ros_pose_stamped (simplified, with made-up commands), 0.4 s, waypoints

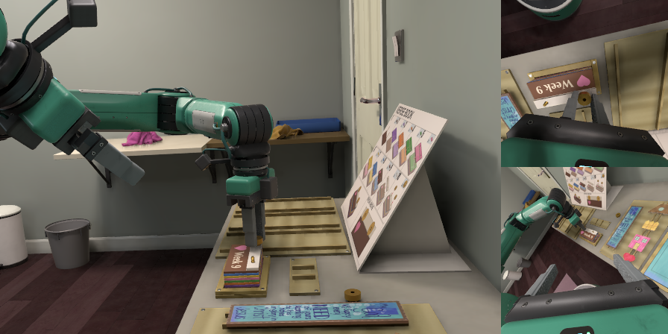R 557 -89 283, 14 78 -60, 78 -47 -42, 110. L 636 252 58, 0 0 -100, 20 98 0, 25. Camera 870 -590 354, -26 95 -18, 96 26 -6
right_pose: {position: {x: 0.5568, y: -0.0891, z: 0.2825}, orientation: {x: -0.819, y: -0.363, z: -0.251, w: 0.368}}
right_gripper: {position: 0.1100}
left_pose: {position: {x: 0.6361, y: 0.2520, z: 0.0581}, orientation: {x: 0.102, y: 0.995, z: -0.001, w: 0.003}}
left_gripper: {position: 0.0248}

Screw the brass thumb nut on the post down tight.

right_pose: {position: {x: 0.5570, y: -0.0894, z: 0.2824}, orientation: {x: -0.818, y: -0.363, z: -0.251, w: 0.368}}
left_pose: {position: {x: 0.6370, y: 0.2516, z: 0.0581}, orientation: {x: 0.313, y: 0.950, z: 0.002, w: 0.000}}
left_gripper: {position: 0.0385}
